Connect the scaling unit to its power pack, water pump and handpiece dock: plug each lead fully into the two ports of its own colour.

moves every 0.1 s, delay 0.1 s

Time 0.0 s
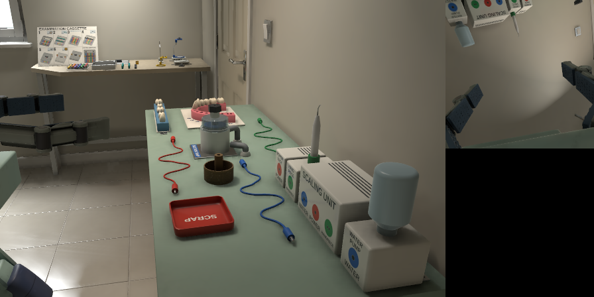C521 R452533378576507565435498576139e369462380

hold
B502502500
B508507501
B515513502
B523519504
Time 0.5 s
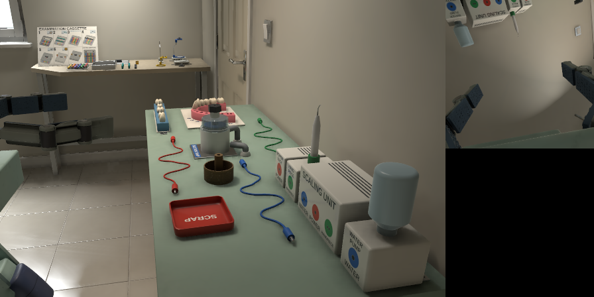C521 R453533379576507565435498576138e371462382

B529525505
B535530505
B538533505
B540534506
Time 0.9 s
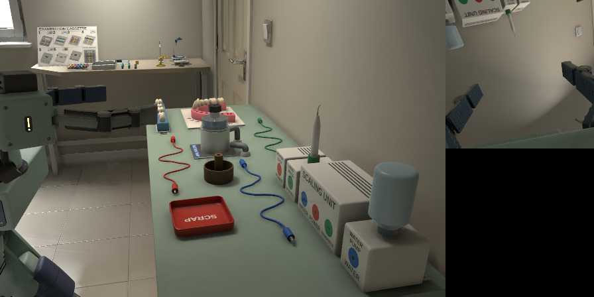C521 R466533394575507566434498575138e381462394

B540535506
B539534506
B537531505
B533528505
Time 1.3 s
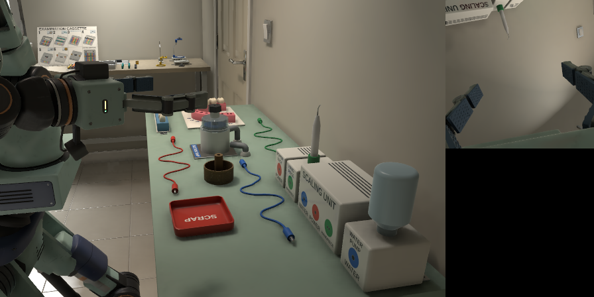C521 R481533414573507568432498574139e397462412

B528524504
B522519503
B514512502
B507506501
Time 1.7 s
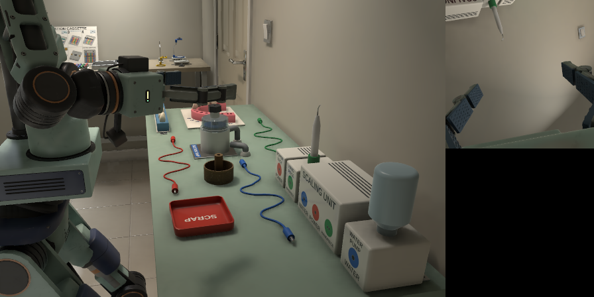C521 R491533427573507568432498573139e408462425

hold
hold
hold
hold
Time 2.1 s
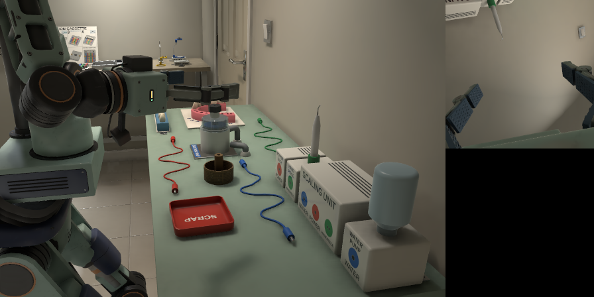C521 R492533428573507568431498573139e409462427

hold
Re495501498
Re487503494
Re482504492
Re480505492
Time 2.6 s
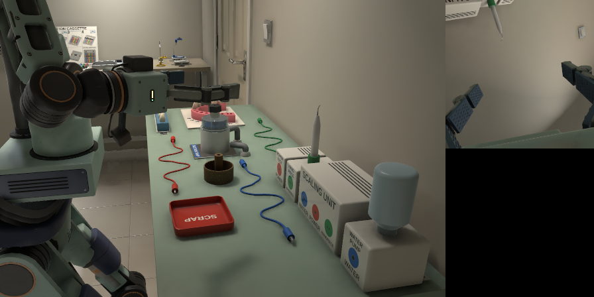C521 R492533428572507569431498573139e406462426

Re479506491
Re478507490
R500499500e477509489
Re475510488
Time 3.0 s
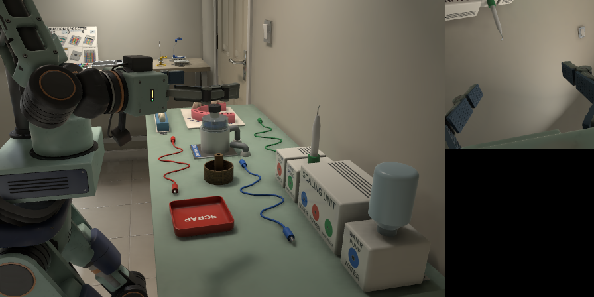C521 R492533428573507568432498573139e397465422

Re474513487
Re473515487
Re472518487
Re472520486
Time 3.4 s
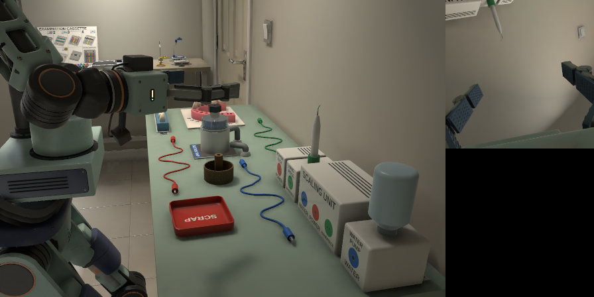C521 R492533428573507568432498573139e386471416

R500500500500500499460e473521486
R501499503498500499460e482514491
R502499506496499498460
R505499513494499497460
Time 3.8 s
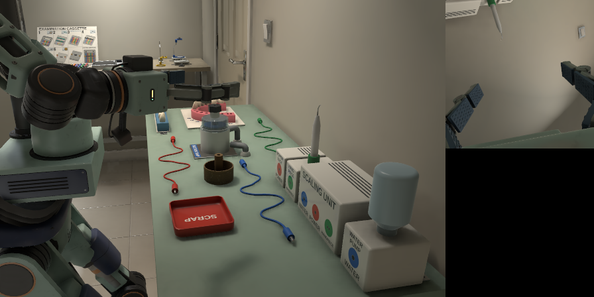C521 R492533428573507568432499573134e376479411

R507498519490499495460
R509497526487498492460
R511496530485497491460
R513496530484497491460
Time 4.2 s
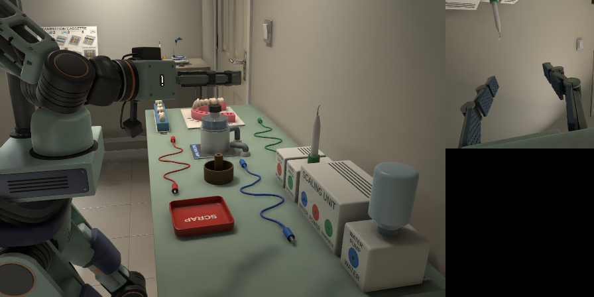C521 R495532436572512569430515570079e376476413

R513496532484496491472
R512497532484496491500
R512496531484496490500
R512496531485495490500
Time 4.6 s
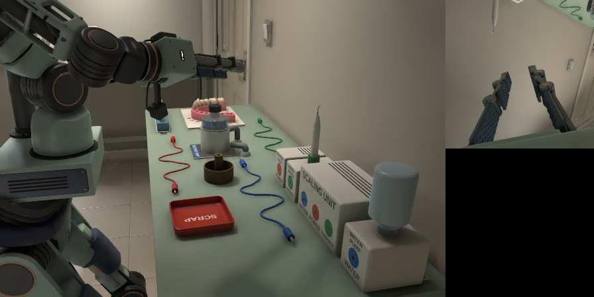C521 R501531450570519569430541559037e378472417

R512496531485495490500
R512497532484495490500
R512497531484494491500
R512496530485494491500
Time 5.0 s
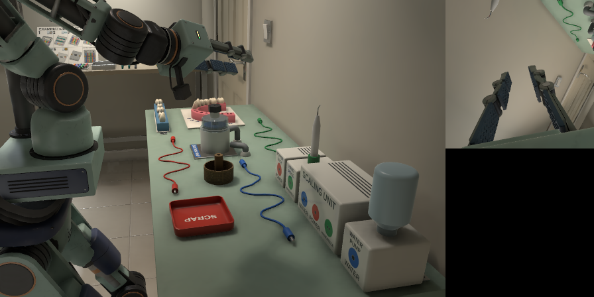C521 R507529464568525569434563541037e381471418

R512496531485494490500
R512497532485493490500
R512499531485493491500
R510502531486493491500
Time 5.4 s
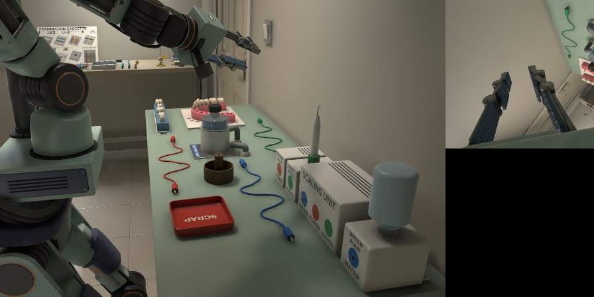C521 R512528478565532569441579518037e387468419

R508505531486493490500
R506510531486492490500
R505513530486492491500
R504514530486491491500
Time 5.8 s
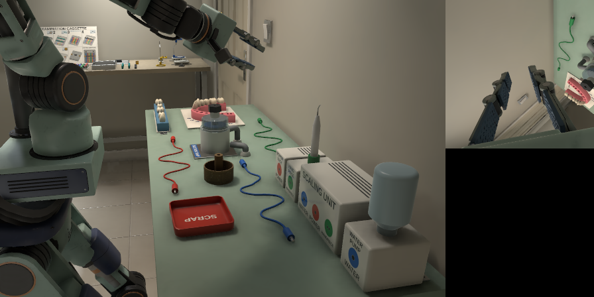C521 R516529490562538568451587496037e397468417

R504515531486491491500
R505515530486491491500e530501500
R504515531486490491500e531500503
R504514531487490491500e532500505
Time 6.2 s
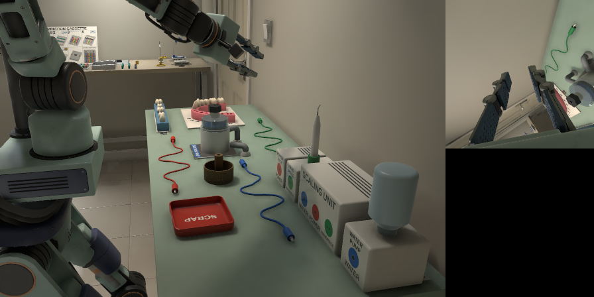C521 R518536504559544568466589471037e410468416

R504515530487490491500
R505516530487490491500
R504515530487490491500
R504515531487489491500
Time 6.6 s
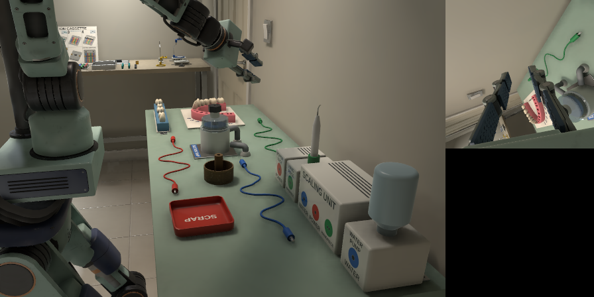C521 R520543519554551567487584447037e424469419

R504515531487489491500
R504515530487489492500
R504515531488488492500
R504515531488488492500
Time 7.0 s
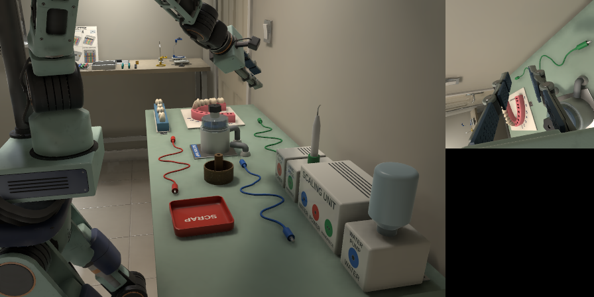C521 R522550533550557565507572431037e436466430

R505516530488488492500
R504515530489487492500
R503515530489487492500
R504515530489487492500
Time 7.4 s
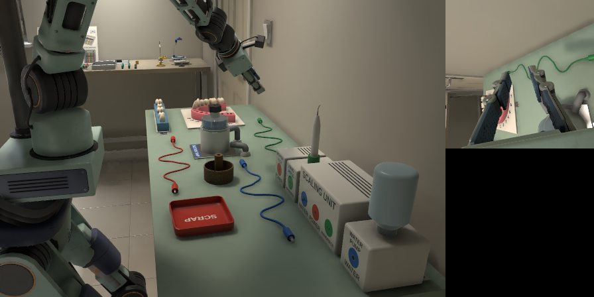C521 R524556547545562564530557423037e446465445

R503515532489487492500
R504515531489487492500
R504515530489486492500
R504516531490485492500
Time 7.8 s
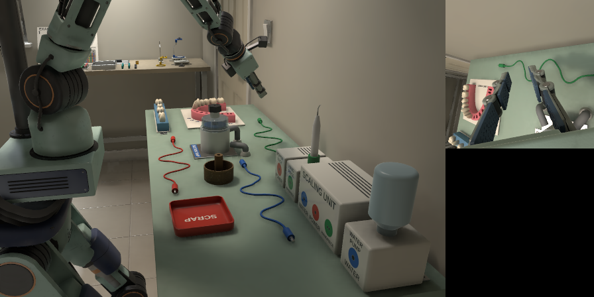C521 R526563560541567562551539424037e451465463

R503516531490486492500
R504516530490486492500
R503515531491485492500
R504515531491485492500
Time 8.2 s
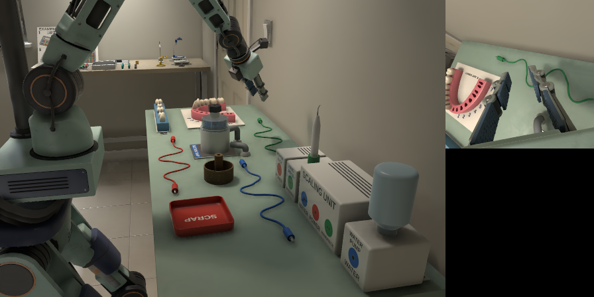C521 R528569574535572560571521433037e455469479

R505515531491485492500
R504515532492485493500
R504515530492485493500
R504515530493484493500
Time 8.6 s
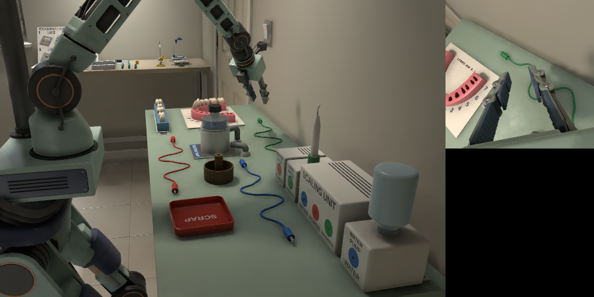C521 R529575586531576558585506448037e460476493

R504515531493484493500
R505516531493484493500
R504515531493483493500
R504515530494484493500
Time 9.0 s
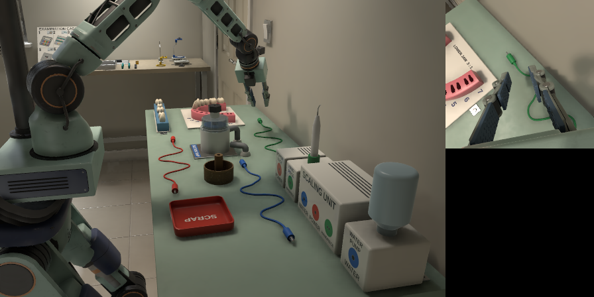C521 R532582601524580555596490473037e465486504

R505515531494484493500
R504514529495485494500
R504511524496487495500
R503507516498491497500
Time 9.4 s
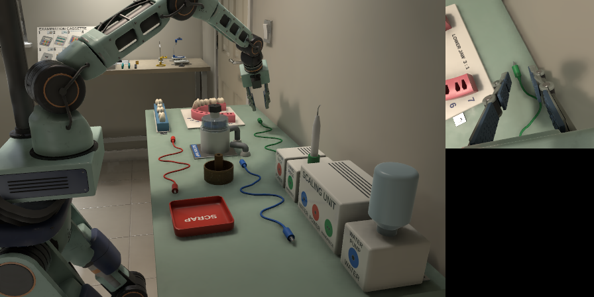C521 R533589614519583552598479498037e469500514

R501504511499494498500
R500502505
R500501502
R500500500500500500500
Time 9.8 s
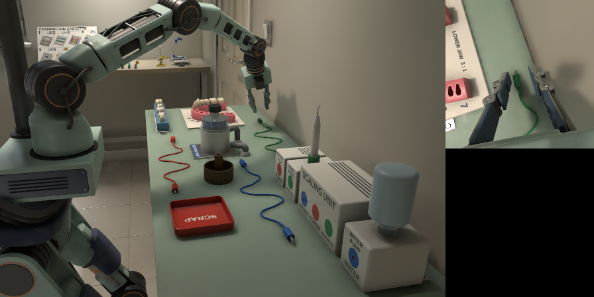C521 R534591619516584551597476509037e470507518

hold
hold
R500502500500500500494
R500505499
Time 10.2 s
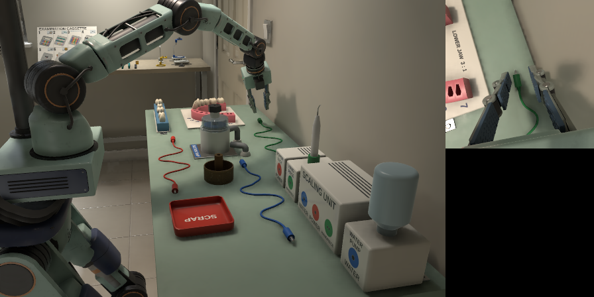C521 R534591620516584551597476509037e470507518

R500510499501501500500
R500514498
R500518498501501500500
R500519498500502500500
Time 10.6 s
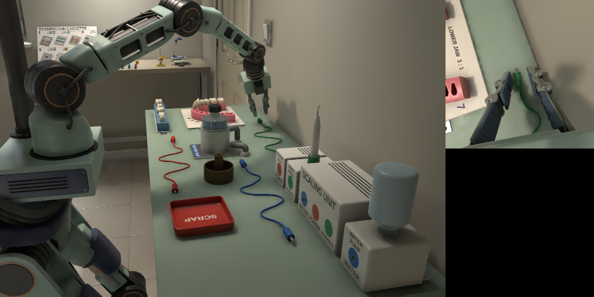C521 R534596619517584552597476508031e471508518

R499519498500502500500
R499516499
R500511498
R500513498
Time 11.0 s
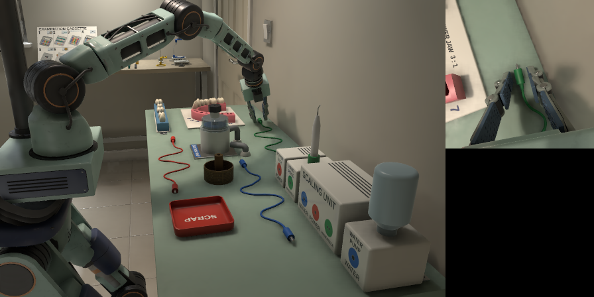C521 R534601619518583553597475506031e472510519

R501513498499500500470
hold
hold
hold
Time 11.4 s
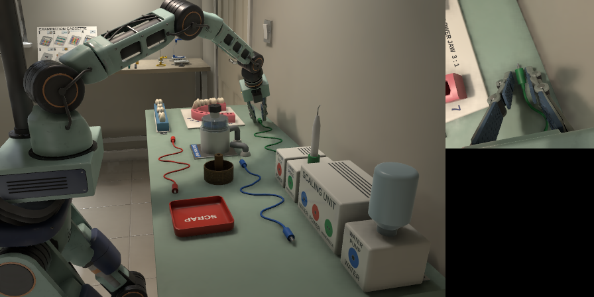C521 R533602618517583553597476506021e472510518

R504511499
hold
hold
hold
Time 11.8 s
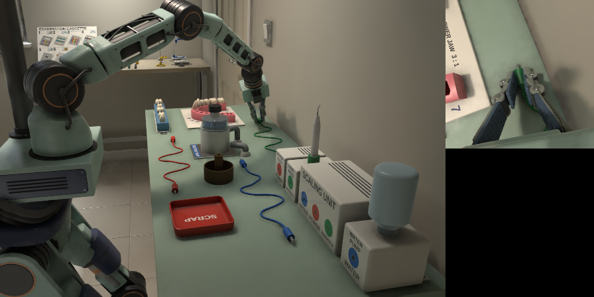C521 R533602618518583553597476506015e472510518

R503508498
R503503499
R503493499
R502479500
R500472501e492486501
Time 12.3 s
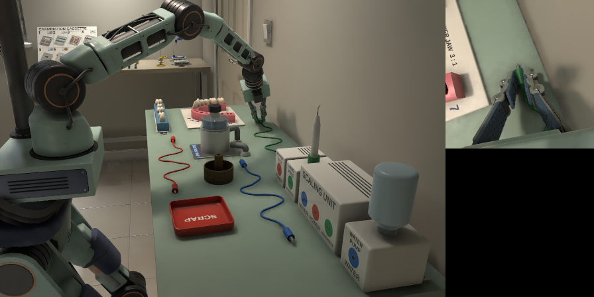C521 R534602618518583552597476506015e472510518

R500478501
R500489501
hold
hold
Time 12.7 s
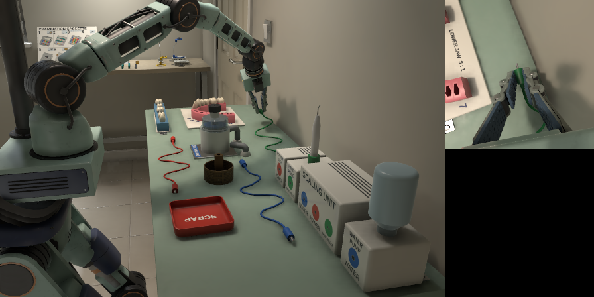C521 R534592618518583552597475506015e469505518

hold
R498495499501502501500
R496488497502503501500
R493476495503505502500
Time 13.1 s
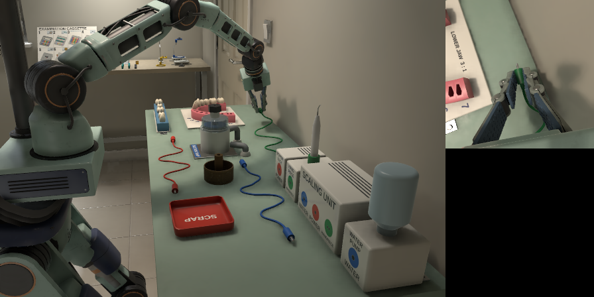C521 R534592618518583552597476505015e469504518

R490467492504507504500
R488458489505509505500
R486453487506510506500
R485455483507511506500
